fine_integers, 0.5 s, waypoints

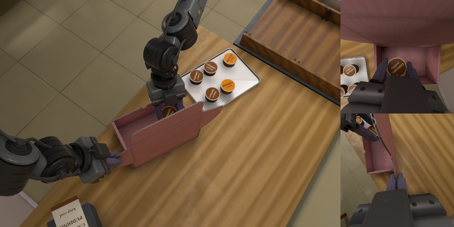R 476 -167 989, 1 49 -87, 100 -2 0, 9. L 412 30 930, 37 -8 -92, -19 -98 0, 50. Base. Camera 708 -153 1721, -34 22 -91, 49 87 2
47561,-16715,98940,-19505,-19198,-5122,870,41188,3025,92994,30277,-2883,6002,4986,0,0,0

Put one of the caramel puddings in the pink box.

47624,-16791,98964,-19518,-19213,-5152,0,42994,-6016,88994,29811,-4410,6224,4771,-2,21,-3
